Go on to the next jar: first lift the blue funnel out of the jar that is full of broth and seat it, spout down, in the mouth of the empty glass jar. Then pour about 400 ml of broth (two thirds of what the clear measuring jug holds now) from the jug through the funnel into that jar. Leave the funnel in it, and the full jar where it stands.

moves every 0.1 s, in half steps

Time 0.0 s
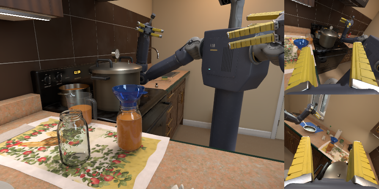C516 R511479520507507400405470491110e504559596 L570490391437507578570460560110e657557345

L500500500500500500460
L495504502494500499460
L484508506485502500460
L470512512473504501460
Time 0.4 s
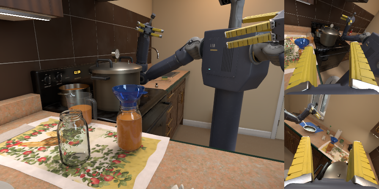C516 R511479520507507400405470491110e504559596 L568491391438513578570465562094e657554343

L457518517462504502460
L450524521453504502460
L446526521446504501466
L444526520445504501500
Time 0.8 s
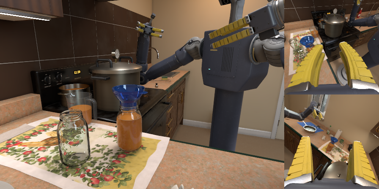C516 R511479520507507400405470491110e504559596 L557497396441539571573489567042e649539337

L442526519445504501500
L442526519445504501500
L442526519444504502500
L442524521444504502500
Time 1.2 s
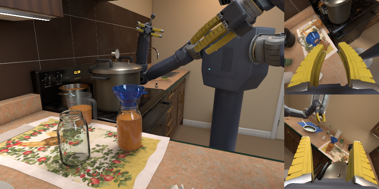C516 R511479520507507400405470491110e504559596 L544502400443564551576517563042e633524333

L442526521444504502500
L442528521444504502500
L440528520444504502500
L435530521445504501500
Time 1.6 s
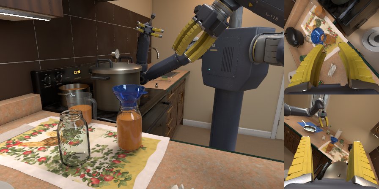C516 R511479520507507400405470491110e504559596 L531509404444579524577541548042e615510335

L433536520445504501500
L430542518446504501500
L426550516448504502500
L429556511457504502500
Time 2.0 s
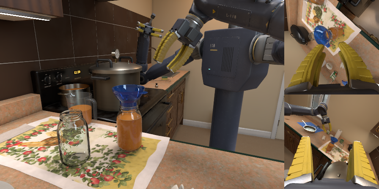C516 R511479520507507400405470491110e504559596 L516518408444583495579555527042e597497342

L437558504468504503500e439498531
L450552499481502502500
L466544497
L481526498
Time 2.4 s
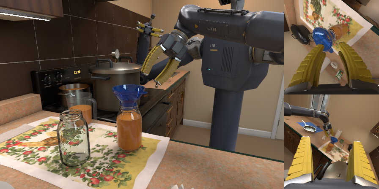C516 R511479520507507400405470491110e504559596 L507528407443581486579558520042e589498346

L492512498
hold
hold
L499502502
L491514500
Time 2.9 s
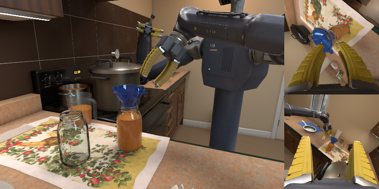C516 R511479520507507400405470491110e504559596 L506529407443581486578559520042e588500346

L481528498
L474538494
L471542495
L473540496
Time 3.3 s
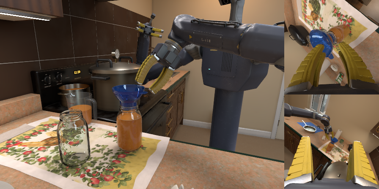C516 R511479520507507400405470491110e504559596 L501537406443581486579559520042e586505347

L479532497
L488518497
hold
hold
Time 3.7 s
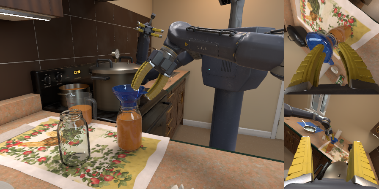C516 R511479520507507400405470491110e504559596 L498541406443581486578559520042e585508348

hold
L500500500500500500460
L500500500500500500460
L500500500500500500460
hold
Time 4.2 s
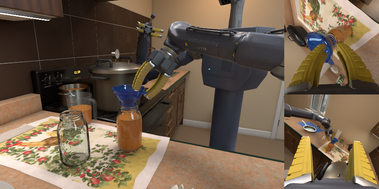C516 R511479520507507400405470491110e504559596 L498541406443581486578559520026e585508348

L500500500500500500468
hold
hold
hold
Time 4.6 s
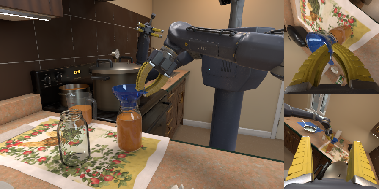C516 R511479520507507400405470491110e504559596 L498541406443581486578559520001e585508348

L500490500
L500474500
L491456496
L472444489499498502500
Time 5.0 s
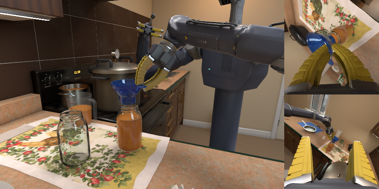C516 R511479520507507400405470491110e504559596 L497534405443581486578559520001e585505348

L447454477497498505500
L422480468497498507500
L409500460498498510500e477502516
L405504458497498512500
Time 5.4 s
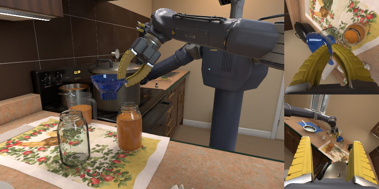C516 R511479520507507400405470491110e504559596 L480530398439578484575563520001e580501352

L405502458496498514500
L405504458497498512500
L409508460497498512500
L418514464497498512500e470512526
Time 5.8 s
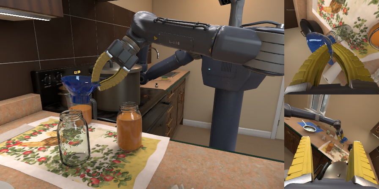C516 R511479520507507400405470491110e504559596 L460532389434573481570568520001e573504357

L438522473498498510500e478506518
L469528486
L491526496
hold
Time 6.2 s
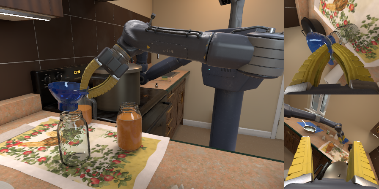C516 R511479520507507400405470491110e504559596 L454537386432571480568571520001e570506360

hold
hold
hold
L505508503496500500500
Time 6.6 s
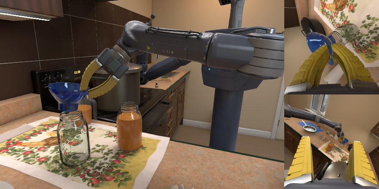C516 R511479520507507400405470491110e504559596 L454537387432571480568571520001e570507360

L509514504
L506516505497500501500
L504514502
L505510503499500497500
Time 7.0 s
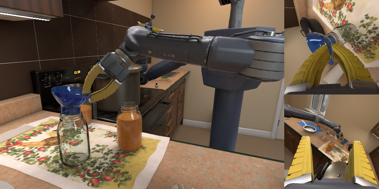C516 R511479520507507400405470491110e504559596 L455540387432570479568571518001e571508359

L510506502501500494500
L504502502503500488500
L496502498506500483500
L488502497506500483500
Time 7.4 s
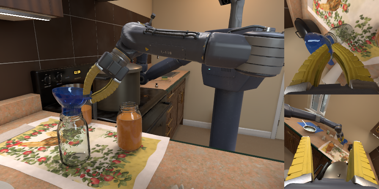C516 R511479520507507400405470491110e504559596 L456541387439577481574564520001e569506360

L488502497503500484500
L493500497
hold
hold
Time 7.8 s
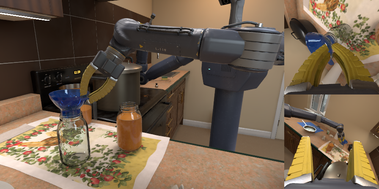C516 R511479520507507400405470491110e504559596 L454541387443580482578559521001e566503363

L500500500
L499500502500500500532
hold
hold
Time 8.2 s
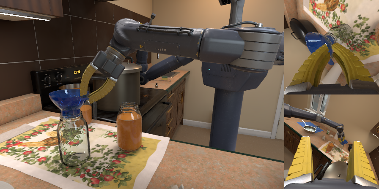C516 R511479520507507400405470491110e504559596 L454541387443580482578559521001e566503363

hold
hold
hold
hold
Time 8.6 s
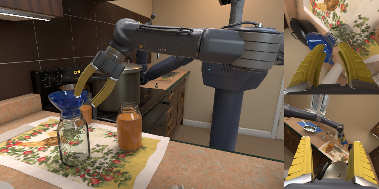C516 R511479520507507400405470491110e504559596 L454541387443580482578559521039e566503363

hold
L503498499
L512486503
L523470508
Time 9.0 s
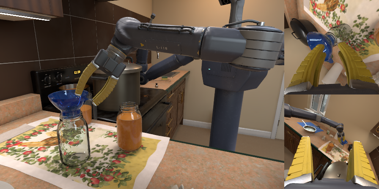C516 R511479520507507400405470491110e504559596 L456539388443580482578560521039e567503363

L533454513502498501500
L535448519505494503500
L528468539515484511500
L514496560524472520500
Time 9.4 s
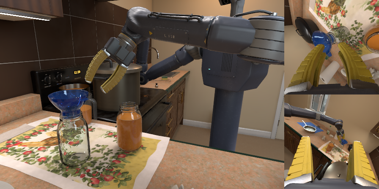C516 R511479520507507400405470491110e504559596 L462531394440578482572562532039e570498360

L503518570531466523500e491534505
L497524572532464526500e489522510
L498526570532464526500e485512513
L497528572532464526500e481508518
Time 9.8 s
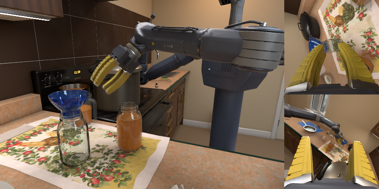C516 R511479520507507400405470491110e504559596 L462536409430570482547563563039e568503362

L497528572534464527500e476504524
L498526570532464526500e470478530
L500524566530466525500e467432542
L498520561527468523500e463396556
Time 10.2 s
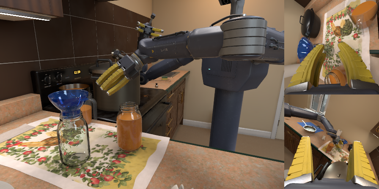C516 R511479520507507400405470491110e504559596 L461541424423559478516552584039e561497369

L500520557526470521500e460382576
L499522555528470520500e457384597
L500524557530468521500e455396616
L499526559529466522500e454422633
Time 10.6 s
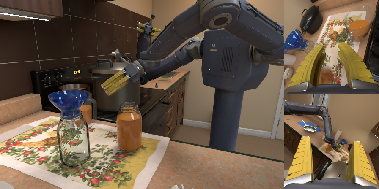C516 R511479520507507400405470491110e504559596 L461546436419551471488535593039e552474389

L495532564530464525500e453454639
L492540565532462526500e454490633
L487548560533464524500e457520617
L479562545526470519500e461546592
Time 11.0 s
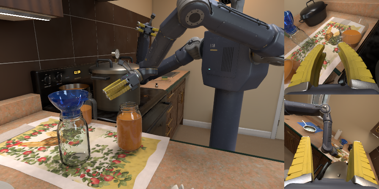C516 R511479520507507400405470491110e504559596 L459556449419544461460508591039e542470416

L474568528519476516500e468558569
L476556509511488510500e480548539
L484538497e491530515
L492518494
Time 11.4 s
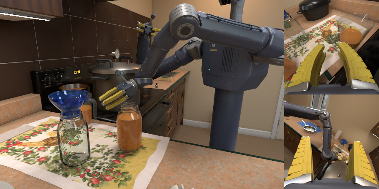C516 R511479520507507400405470491110e504559596 L454566450420542457453500588039e537480426

hold
hold
hold
L491506496
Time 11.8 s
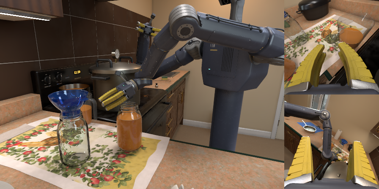C516 R511479520507507400405470491110e504559596 L454566450420542457453500588039e537481426

L482512492
L475514486
L474512486
L473512487500502500500
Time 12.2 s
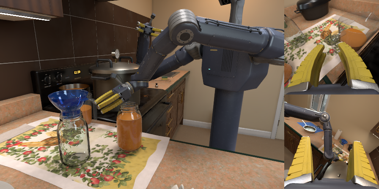C516 R511479520507507400405470491110e504559596 L448569447420542457453500588039e537485425

L475514488e497516496
L476512489500502500500
L482510492
L490506493
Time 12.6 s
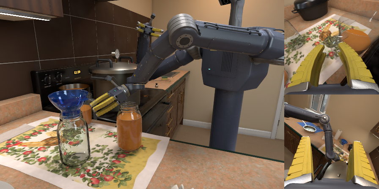C516 R511479520507507400405470491110e504559596 L444572445420542458454500589039e536489424

hold
hold
L498500504500500500461
L497500507
L496500509
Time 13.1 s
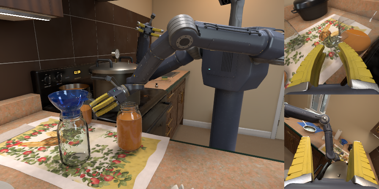C516 R511479520507507400405470491110e504559596 L443572446420542458454500589039e536490424

L496500509
hold
L499500502
hold
